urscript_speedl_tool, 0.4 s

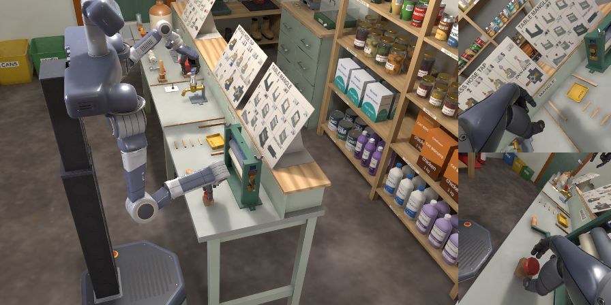R -60 1190 1274, -1 100 0, -25 0 97, 50, tips 15 14 124, 23 79 125, 6 80 125, -10 40 66, -21 39 59. L -163 921 1828, 0 100 -1, -100 0 -4, 19, tips 16 -24 125, 14 -72 125, 6 -43 74, -10 -41 66, -21 -39 60. Base. Camera 1243, 1 61 79, 100 -2 0

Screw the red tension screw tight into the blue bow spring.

speedl(in_tool([0.000, 0.000, 0.000, 0.00, 0.00, 0.00]), a=5) # right
rq_move(186) # right
set_thumb([0.000, 0.029, 0.000]) # right
set_index([0.000, -0.029, 0.000]) # right
set_middle([0.000, -0.029, 0.000]) # right
set_ring([0.000, 0.000, 0.000]) # right
set_little([0.000, 0.000, 0.000]) # right
speedl(in_tool([0.000, 0.000, 0.000, 0.00, 0.00, 0.00]), a=5) # left
rq_move(205) # left
set_thumb([0.000, 0.000, 0.000]) # left
set_index([0.000, 0.000, 0.000]) # left
set_middle([0.000, 0.000, 0.000]) # left
set_ring([0.000, 0.000, 0.000]) # left
set_little([0.000, 0.000, 0.000]) # left
set_base([0.000, 0.000, 0.000])
